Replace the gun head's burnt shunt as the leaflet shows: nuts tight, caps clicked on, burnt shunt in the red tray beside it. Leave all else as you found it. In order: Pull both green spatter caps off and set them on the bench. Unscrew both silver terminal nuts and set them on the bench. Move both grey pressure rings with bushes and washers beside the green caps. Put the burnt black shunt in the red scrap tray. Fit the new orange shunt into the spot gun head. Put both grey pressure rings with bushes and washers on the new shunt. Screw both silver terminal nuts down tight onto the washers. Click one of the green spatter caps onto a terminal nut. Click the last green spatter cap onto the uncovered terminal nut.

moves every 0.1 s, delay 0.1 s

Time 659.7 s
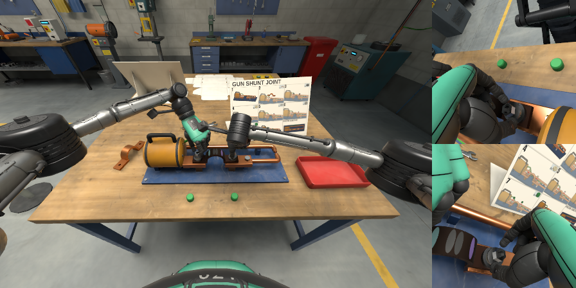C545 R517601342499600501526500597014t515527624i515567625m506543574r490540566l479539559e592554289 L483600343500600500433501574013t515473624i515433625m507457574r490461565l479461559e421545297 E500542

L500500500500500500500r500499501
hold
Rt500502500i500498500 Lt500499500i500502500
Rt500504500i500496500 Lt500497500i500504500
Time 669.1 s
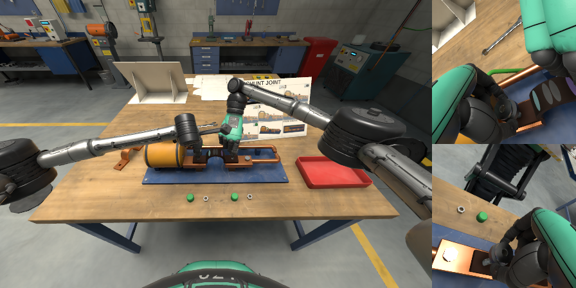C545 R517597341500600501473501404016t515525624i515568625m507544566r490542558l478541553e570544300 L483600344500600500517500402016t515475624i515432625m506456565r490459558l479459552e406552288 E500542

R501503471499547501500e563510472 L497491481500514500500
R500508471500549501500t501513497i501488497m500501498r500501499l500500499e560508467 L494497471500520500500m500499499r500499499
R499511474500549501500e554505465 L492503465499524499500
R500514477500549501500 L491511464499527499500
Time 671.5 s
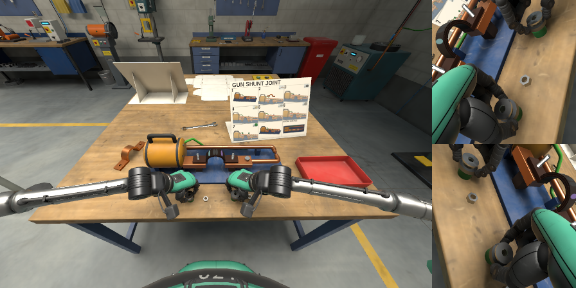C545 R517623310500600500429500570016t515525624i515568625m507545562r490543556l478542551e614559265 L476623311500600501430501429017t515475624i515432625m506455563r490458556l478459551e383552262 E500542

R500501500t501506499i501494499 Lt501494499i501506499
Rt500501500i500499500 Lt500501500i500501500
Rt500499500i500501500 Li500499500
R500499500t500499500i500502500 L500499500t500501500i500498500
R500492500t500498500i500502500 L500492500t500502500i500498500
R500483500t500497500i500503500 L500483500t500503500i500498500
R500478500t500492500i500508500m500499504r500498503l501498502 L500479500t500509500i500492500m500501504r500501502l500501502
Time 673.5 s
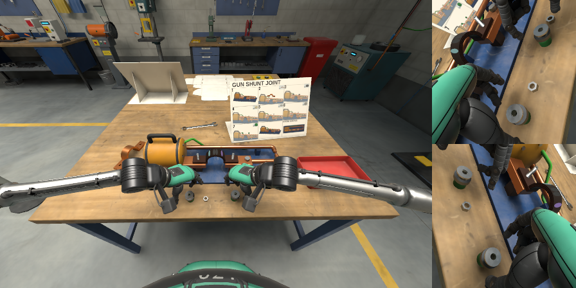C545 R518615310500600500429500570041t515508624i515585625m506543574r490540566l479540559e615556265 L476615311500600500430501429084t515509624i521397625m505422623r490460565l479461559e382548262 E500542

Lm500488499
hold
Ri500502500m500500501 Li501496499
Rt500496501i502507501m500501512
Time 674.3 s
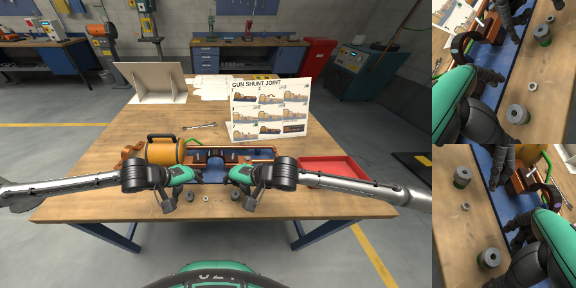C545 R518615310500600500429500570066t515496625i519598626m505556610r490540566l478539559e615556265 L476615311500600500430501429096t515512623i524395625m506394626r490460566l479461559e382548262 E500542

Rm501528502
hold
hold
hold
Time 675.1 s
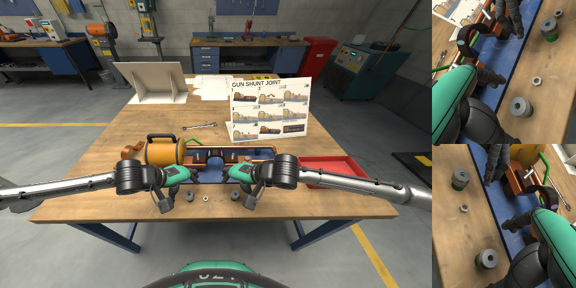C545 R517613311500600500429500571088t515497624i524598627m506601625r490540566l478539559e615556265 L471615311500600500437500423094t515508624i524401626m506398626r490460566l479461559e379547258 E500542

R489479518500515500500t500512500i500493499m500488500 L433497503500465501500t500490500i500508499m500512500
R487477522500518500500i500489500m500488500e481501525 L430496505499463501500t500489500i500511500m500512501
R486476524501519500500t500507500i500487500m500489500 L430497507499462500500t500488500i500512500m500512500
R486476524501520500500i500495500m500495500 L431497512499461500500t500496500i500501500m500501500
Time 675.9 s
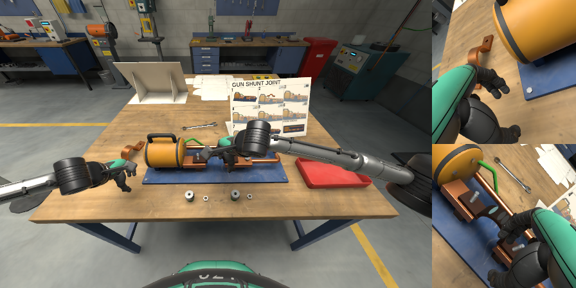C545 R508596328500600500470500595046t515517624i524578625m506578625r490540566l478539559e599557284 L420612321501600500532499405047t515483624i524421625m506420625r490460565l479461559e372536237 E500542

R484497530500518500500t500498500i500499500m501500500 L468497566500462501500t501484497i500507499m500506498r500500497l501500497
R485502527501518500500 L471495568500463501500t500501500i501500500m501500500r500501500l500500499
R489509519501512500500i500501500 L474495565500465501500i500498500r500500501l500500501
R493515512m500501500 L477495560500467502500m500497501
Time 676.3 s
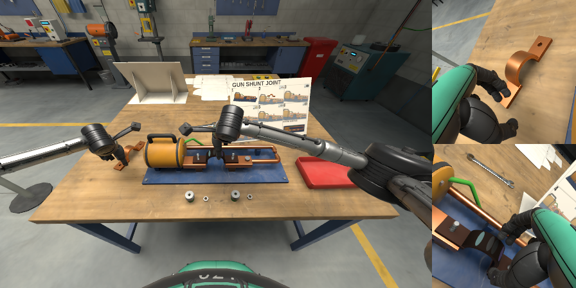C545 R501594339500600500495500600044t515518624i524576625m507577625r490540566l478539559e585558291 L405611345501600500576499435033t516474623i524426625m506425624r490460564l479461558e379544257 E500542

R497517506 L482496548500474502500e534508548
R500514502 L489497534501482501500
R501508499 L495498518501490501500
Re501498501 L499499507
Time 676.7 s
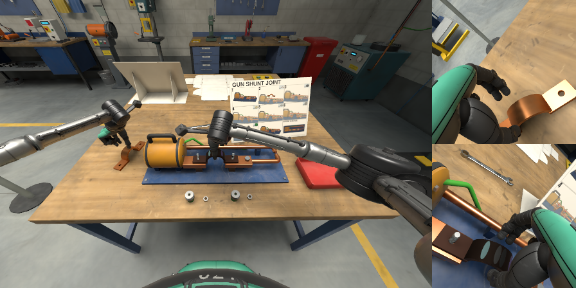C545 R499600343500600500500500600046t515516624i524577625m507578625r490540566l478539559e581561292 L397609364501600500594499467046t515484624i524423625m506423625r490460566l479461560e391548276 E500542

hold
hold
hold
hold
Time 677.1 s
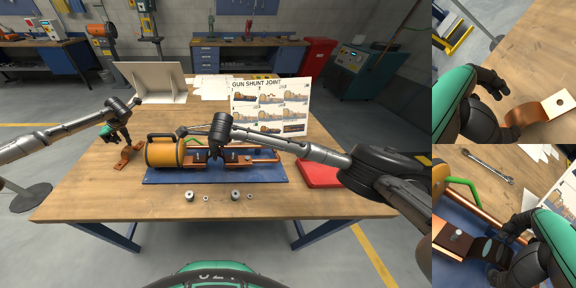C545 R499600342500600500500500600046t515516624i524577625m507578625r490540566l478539559e582560292 L397609366500600500596500471046t515484624i524423625m506422625r490460566l479461560e393548278 E500542

Rt500503500i500497500m500498500 L501501500
R500500500t500505500i500495500m500495500 L501502499
Rt500505500i500495500 L501503499
Rt500504500i500495500m500495500 L501503499
Rt500504500i500495500m500495500 L502504499
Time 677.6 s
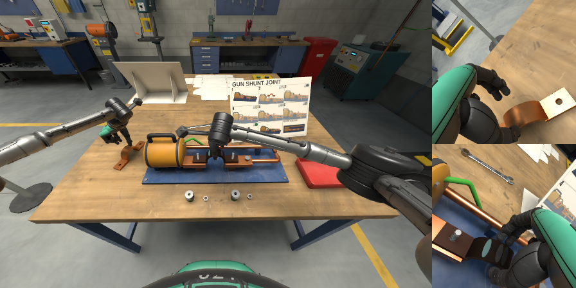C545 R499600343500600500500500600038t515520624i524573625m507573625r490540566l478539559e582560292 L397610366500600500596500470046t515484624i524423625m506422625r490460566l479461560e393548278 E500542

Rt500504500i500495500m500495500 L502505498
Rt500504500i500495500m500495500 L502505498
Rt500504499i499497499m500498499 L501505498
Rt501514497i499493498m499494498r500500498l501501498 L501505499
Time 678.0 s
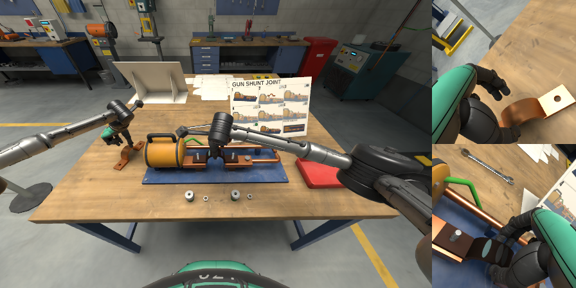C545 R499600343500600500500500600031t515523625i524569626m507569626r490540566l478539559e582560292 L398612365500600500596500470046t515484624i524423625m506422625r490460566l479461560e393549278 E500542

Rt502524493i498489497m499490496r500500497 L501505499
Rt502525493i498488497m499489496l501501497 L501505499
R500498500t502525492i498486496m500487495r500500497 L501505499
R500492500r500500497l500500498 L501504499
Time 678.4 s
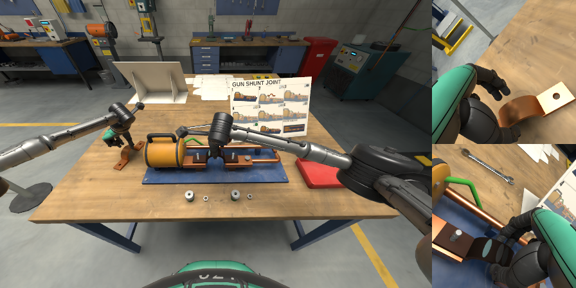C545 R499600342500600500499500600029t515525624i523568625m506569625r490540563l479540557e582560292 L398614365500600500596500471046t515484624i524423625m506422625r490460566l479461560e393550278 E500542

R500485500l500500498 L500504499
R500479500r500500497l500500498 L500503499
R500478500 L500503499
R499477499r500501497l500501498 L501503499
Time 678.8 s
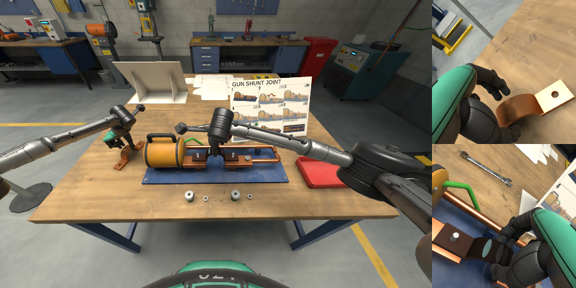C545 R499596342500600500500500600028t515525624i523568625m507568625r490540560l479540554e581559292 L398616365500600500596500470046t515484624i524423625m506422625r490460566l479461560e393550277 E500542

R499476499 L500503499
R500475500 L500502500
R500476500r500501498l500501498 L500502500
R500482500
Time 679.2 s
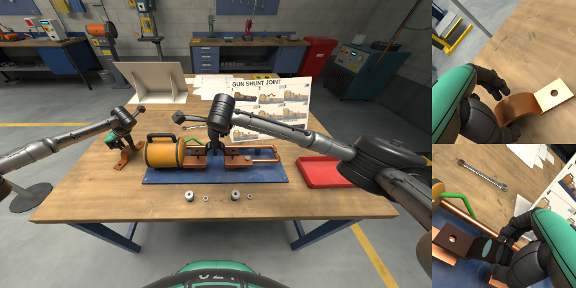C545 R499588342500600500500500600028t515525624i523568625m507568625r490541558l478541552e581556294 L398617365500600500596500471046t515484624i524423625m506422625r490460566l479461560e394551278 E500542

hold
R500497499r499502499
hold
hold
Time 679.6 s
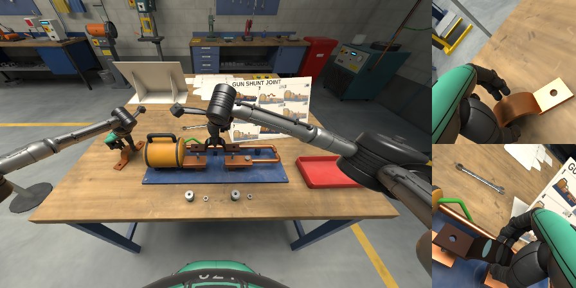C545 R499584343500600500500500600028t515525624i523568625m507568625r490542556l478542551e580554294 L398618365500600500596500470046t515484624i524423625m506422625r490460566l479461560e394551278 E500542

hold
hold
R500497499 L500498499
hold
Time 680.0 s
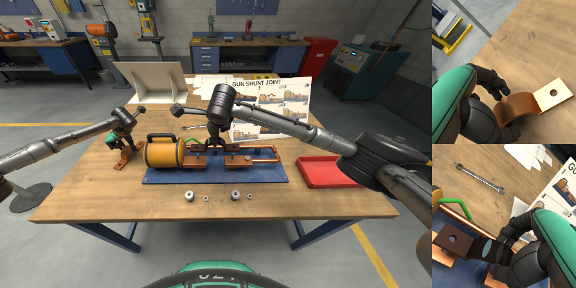C545 R499584342500600500500500600028t515525624i523568625m507568625r489543556l478542551e580554294 L398618365500600500596500470046t515484624i524423625m506422625r490460566l479461560e394551278 E500542

hold
hold
R506497499 Lt500496500i500503500m500502500
R512497498 Lt500493500i500505500m500505500
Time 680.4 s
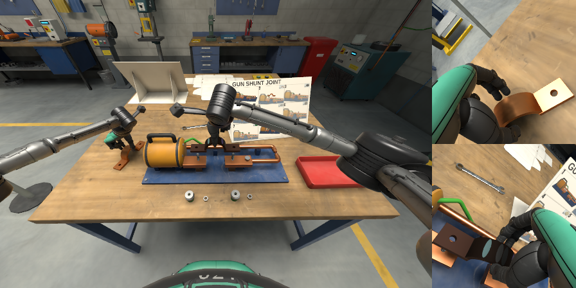C545 R499584342500600500500500600028t515525624i523568625m507568625r489543556l478542551e580554294 L398617365500600500596500470046t515484624i524423625m506422625r490460566l479461560e394551278 E500542

R518498498e516497494
R522498498e519496492 Lt500495500i500505500m500505500
R527497498e522496490 Lt500496500i500505500m500505500
R531497498e526498486 Lt500496500i500505500
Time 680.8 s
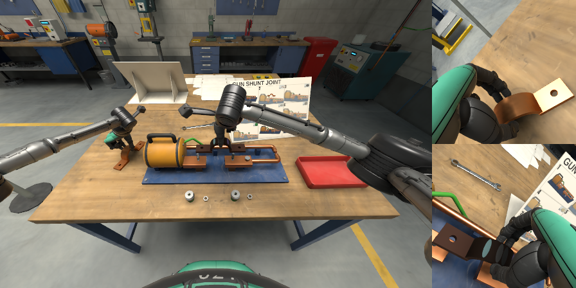C545 R505584342500600500500500600028t515525624i523568625m507568625r489543556l478542551e586554292 L398617365500600500596500470034t515477624i524428625m506428625r490460566l479461560e394551278 E500542

R535498498e529497484 Lt500496500i500499500m500499500
R538498498e530496481 Lt500492498i499504499m500504499r500500499l500500499
R538498498e530495479 Lt501482495i499509498m500509497r500500497l500500497
R538497498e529494477 L500499499t502476491i499515496m500514495l501500497
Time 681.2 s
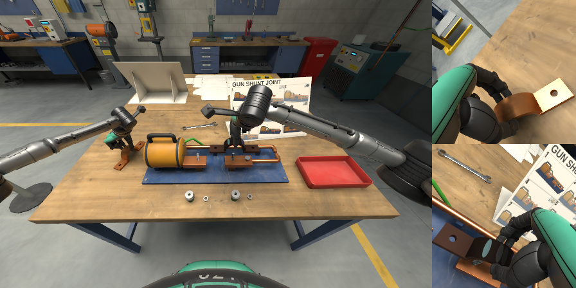C545 R519584341500600500500500600028t515525624i523568625m507568625r489543556l478542551e598553285 L398617365500600500596500470031t515474625i524429626m506428625r490460566l479461560e394551278 E500542

R538497498e528493476 Lt502477492r500500497
R538498497e527493475 L500497499t502476492i498515496m499514495r500500497l501499497
R538497497e526491474 L500489499m499513496
R539497498e524490473 L501478499500501500500r500500497l500500498
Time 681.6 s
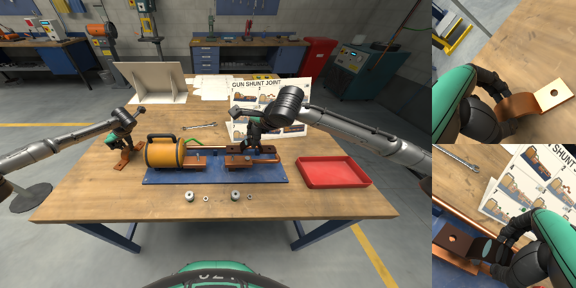C545 R534585341500600500499500600028t515525624i523568625m507568625r489543556l478542551e609551276 L398618365500600500596500470028t515473624i524430625m507430625r490460562l479461556e394551278 E500542

R539497497e522489472 L504464499500503500500i499513497r500500497l500500498
R539497497e520489472 L509452497500506500500
R538497496e518489472 L515442496501511500500r500499497l500499498
R539497497e517486472 L519436495500514500500
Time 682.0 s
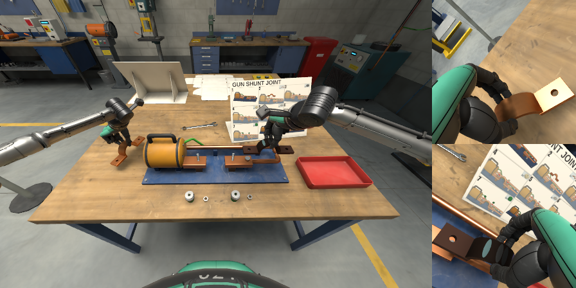C545 R550584340500600500499500600028t515525624i523568625m507568625r489543556l478542551e619547264 L400606364500600500594500466028t515474624i524430625m506430625r490460559l479460553e391547276 E500542

R539497497 L521434495500515500500
R539497497 L522434495500515500500r499499499l500499499e495479498
R538498497 L529438494500515500500e498480500
R538498497 L537444492500515500500e502482504
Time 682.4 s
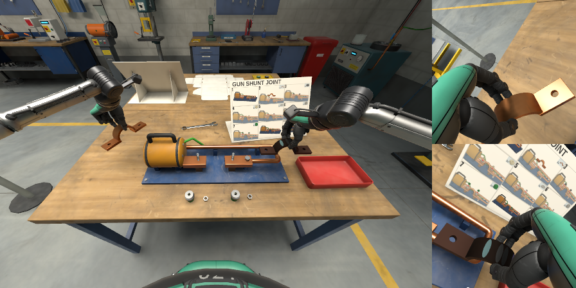C545 R565584340500600500499500600028t515525624i523568625m507568625r489543556l478542551e625541253 L408581363500600500586500448028t515474624i524430625m506430625r490459557l479459552e388539274 E500542

R538501497 L550458489499518500500r500499499e506488508
R539503497 L558472487499520500500e508493510
R538505497 L565486486499520499500e512497514
R537506498 L566494486500517499500e514499516
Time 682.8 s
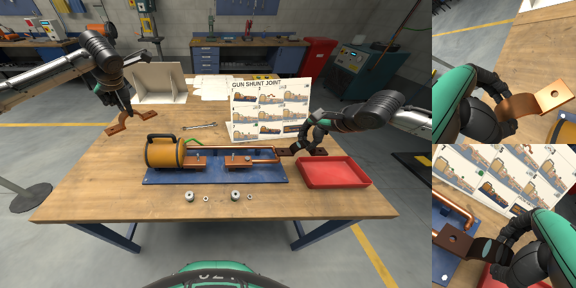C545 R580586339500600500499500600028t515525624i523568625m507568625r489543556l478542551e628536243 L426564359500600500570500429028t515474624i524430625m506430625r490458556l478459551e390534277 E500542

R536509498501499499500 L567497486500516499500e518500519
R536511497 L566498486500516500500e522501521
R535512497 L566497485500516500500e526500522
R534514497 L566498485500516500500e530499523
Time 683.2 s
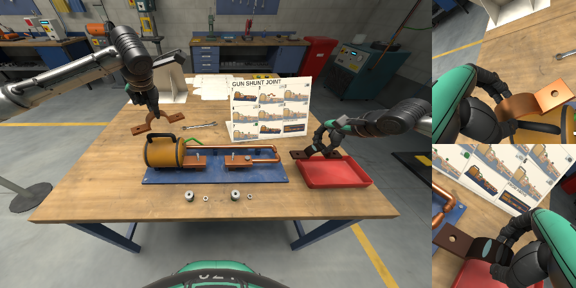C545 R595590339500600500499500600028t515525624i523568625m507568625r489543556l478542551e629533235 L453563354500600500552500414028t515474624i524430625m506430625r490458556l478459551e397534284 E500542

R533515497 L565498485500516500500e531499522
R532514497500500500500 L564499486500517499500e532499520
R530512498 L561504486500520499500e529502516
R527511498 L556512487500522499500e525505512
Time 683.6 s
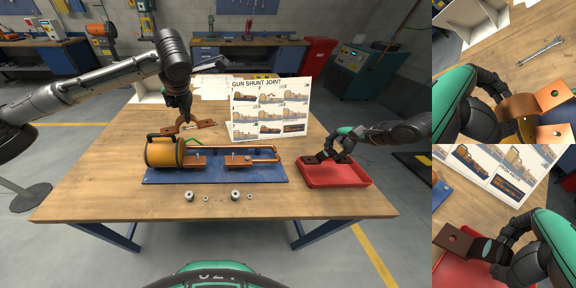C545 R608597338500600500498500600028t515525624i523568625m507568625r489543556l478542551e629531232 L480563348500600500531500405028t515474624i524430625m506430625r490458556l478459551e409534293 E500542

R523510497 L542527489500518500500e516514507
R519507498 L528537493500513499500e510517503
R514504498 L514538495500509499500e501518499
R509502499 L504529498500506499500e496513497
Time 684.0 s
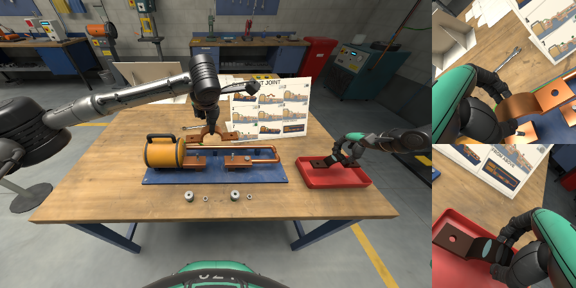C545 R618603338500600500499500600028t515525624i523568625m507568625r489543556l478542551e629531232 L498574344500600500506500400028t515474624i524431625m506430625r490458556l478459551e417538297 E500542

R505500498 L499515499e496507498
R501498499 Le498502499
Lt503475492i498514496r500499500
hold
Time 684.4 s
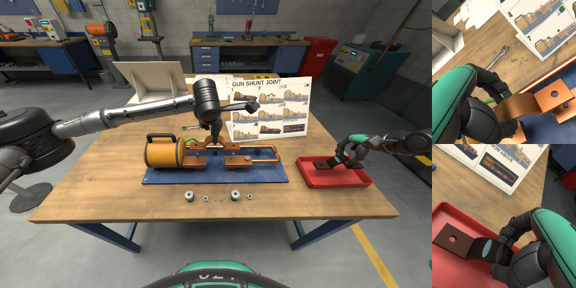C545 R621604337500600500498500600028t515525624i523568625m507568625r489543556l478542551e629531232 L500582344500600499501499400028t515474624i524430625m506430625r490458556l478459551e417542296 E500542

hold
L499498499
hold
R498496499 L498498499
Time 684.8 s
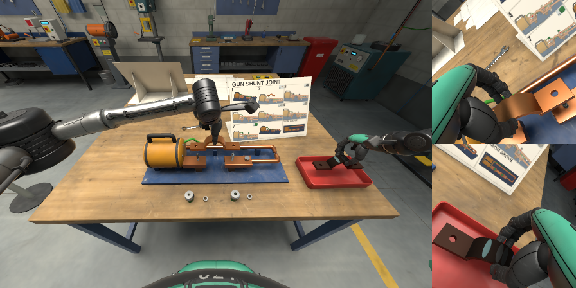C545 R621604338500600500499500600028t515525624i523568625m507568625r489543556l478542551e629531232 L500582344500600500501500400028t515474624i524431625m506430625r490457556l478459551e417542296 E500542

hold
hold
hold
R500506498 L500501497
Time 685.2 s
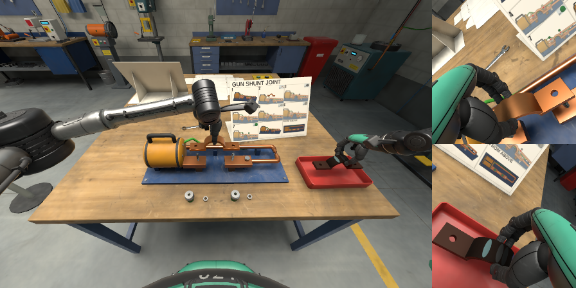C545 R621604338500600500499500600028t515525624i523568625m507568625r489543556l478542551e629531232 L499582344500600500501500400028t515474624i524431625m506430625r490457556l478459551e416542296 E500542

R500516498 L501505496
R499524498 L501509496
R500523499i499487496m499487495 L501508497501501500500
R500520499 L500507498
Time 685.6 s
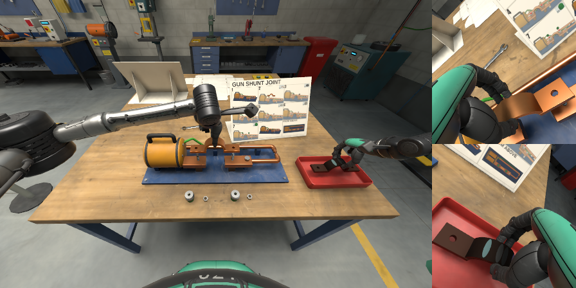C545 R621610337500600500499500600028t515525624i523568625m507568625r489543556l478542551e629533233 L500585343500600499501499400028t515474624i524431625m506430625r490457556l478459551e416543296 E500542

R499513499 L500505498
R499505498 L499503498
hold
L499497499
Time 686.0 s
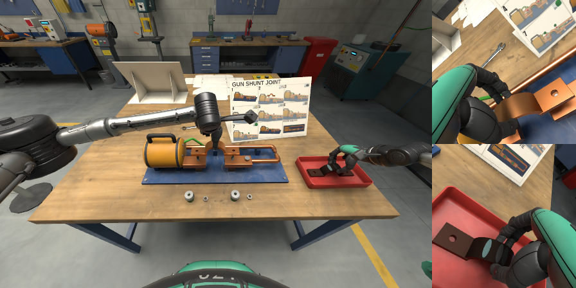C545 R621617337500600500499500600028t515525624i524568625m506568625r489543556l478542551e629535235 L500588343500600500500500400028t516474624i524431625m506430625r490457556l478459551e416545295 E500542

R500497499
hold
hold
hold
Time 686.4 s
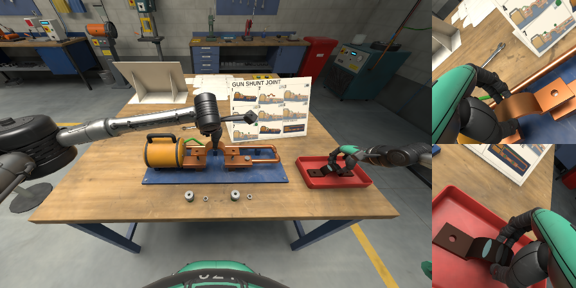C545 R621617337500600500499500600028t515525624i524568625m506568625r489543556l478542551e629535235 L500588343500600500500500400028t515474624i524431625m506430625r490457556l478459551e416545295 E500542

R499497499
hold
L500496498
hold
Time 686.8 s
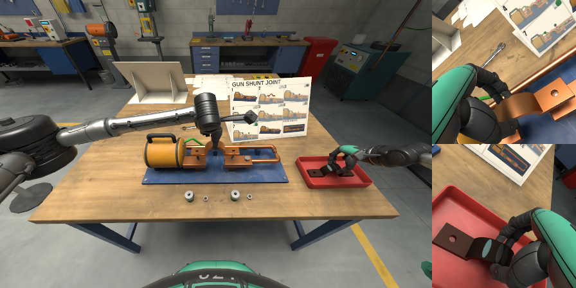C545 R621617337500600500499500600028t515525624i524568625m506568625r489543556l478542551e629535235 L500588343500600500500500400028t515474624i524431625m506430625r490457556l478459551e416545295 E500542

hold
hold
R499499499t502519495i499490498m499490497 L499500499500499500500
R499499499500499500500t501507499i500497499m500497499 L499502500
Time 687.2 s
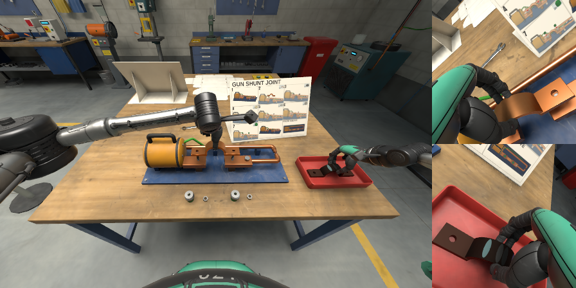C545 R621617337500600500499500600028t515525624i524568625m506568625r489543556l478542551e629535235 L500588343500600500500500400028t515474624i524431625m506430625r490457556l478459551e416545295 E500542

Rt500499500i500501500m500501500 L499502499499499500500
R500496499500500500500t500499500i500501500m500501500 L500501499
R500489499t500499500i500502500m500502500 L500501499
R500483499t500498500i500502500m500502500 L500502500
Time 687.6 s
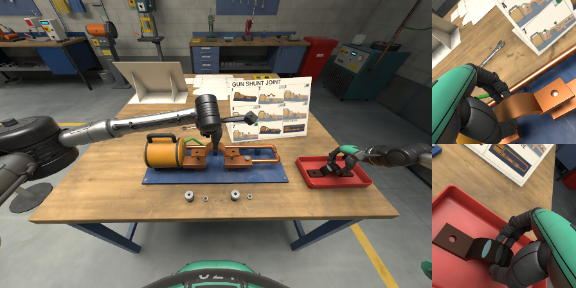C545 R621617337500600500498500600032t515522625i524569625m506570625r489543556l478542551e629535235 L500589343500600499501499400028t516474624i524431625m506430625r490457556l478459551e417546295 E500542

R500480499t500495500i500505500m500505500r500499501l500499501 L499502500
R500481499t500490500i500510500m500510500r500499502 L499502499
R499488499t500487500i500513500m500513500r500498506l501498505
Rr500499504l501499503
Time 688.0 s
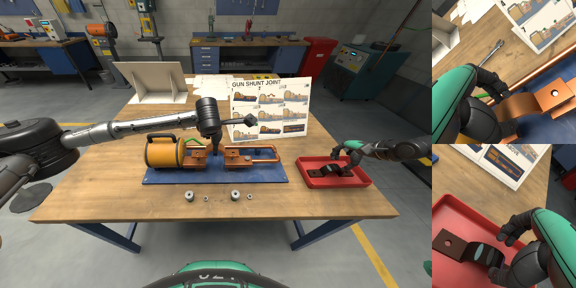C545 R621610337500600500498500600043t515518625i524575626m506576626r490542557l478541551e629533233 L500591343500600499501499400028t516474624i524431625m506430625r490457556l478459551e417546295 E500542

Rt500495500r500499507l501499506
hold
Rr500499504l501499504
Rl500500502
